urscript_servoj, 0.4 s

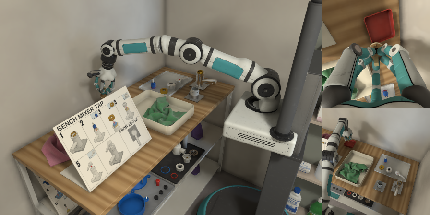R joints -13 64 36 0 66 86, 842 186 176, 24 5 -97, 30 -95 2, 16, tips 0 -16 145, 16 -5 146, 10 13 145, -9 13 145, -15 -5 145. Torso joints 680. Base. Camera -78 1151 871, 43 -73 -53, -87 -50 -1
servoj([-0.2333, 1.1118, 0.6203, -0.0043, 1.1589, 1.4978])
rq_move(229)
set_thumb([0.000, -0.016, 0.145])
set_index([0.016, -0.005, 0.146])
set_middle([0.010, 0.013, 0.145])
set_ring([-0.009, 0.013, 0.145])
set_little([-0.015, -0.005, 0.145])
set_torso([0.680])
set_base([0.000, 0.000, 0.0000])

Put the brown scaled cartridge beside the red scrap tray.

servoj([-0.2337, 1.1229, 0.6035, -0.0052, 1.1663, 1.4984])
rq_move(253)
set_thumb([0.000, 0.006, 0.131])
set_index([-0.014, 0.004, 0.124])
set_middle([-0.006, -0.012, 0.123])
set_ring([0.009, -0.011, 0.123])
set_little([0.012, 0.003, 0.125])
set_base([0.023, 0.004, 0.0000])
